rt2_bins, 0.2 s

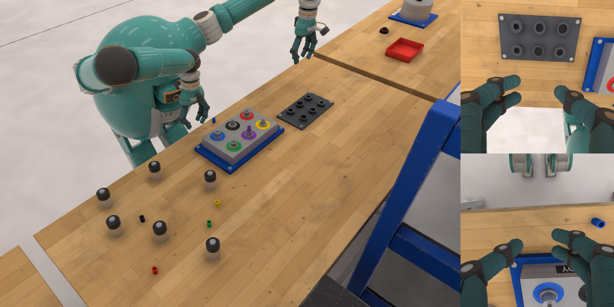R 277 -20 927, -1 0 -100, -3 100 0, 34, tips 0 -26 145, 12 25 146, -12 25 146. L 419 375 1071, -1 0 -100, 3 -100 0, 40, tips 0 29 145, 12 -28 147, -12 -27 146. Base. Camera 1052 -603 1700, -52 50 -70, 71 71 -2

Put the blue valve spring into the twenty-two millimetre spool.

0 127 143 128 128 128 128 186 128 128 128 128 128 128 128 128 128 128 128 128 128 128 128 174 128 128 128 128 128 128 128 128 128 128 128 128
